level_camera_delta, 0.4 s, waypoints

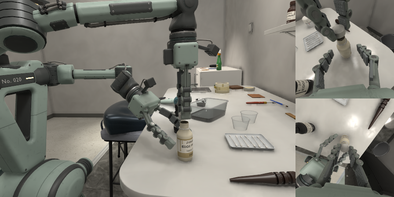R 85 129 450, 0 100 0, 2 0 -100, 27. L 70 207 462, 64 58 -51, -62 0 -79, 79. Camera 267, -1 21 98, 100 6 0

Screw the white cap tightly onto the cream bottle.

R500500500500500500473 L517516488500500500477
